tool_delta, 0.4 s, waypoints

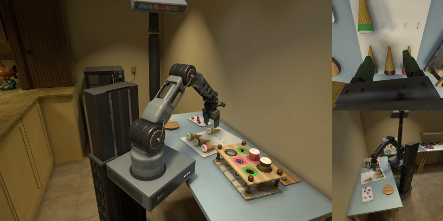R 295 524 1109, 16 98 13, 63 0 -77, 66. Base. Camera 1522, 0 37 93, 100 -1 0

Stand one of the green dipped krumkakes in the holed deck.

R529430558495529516500 B500500500
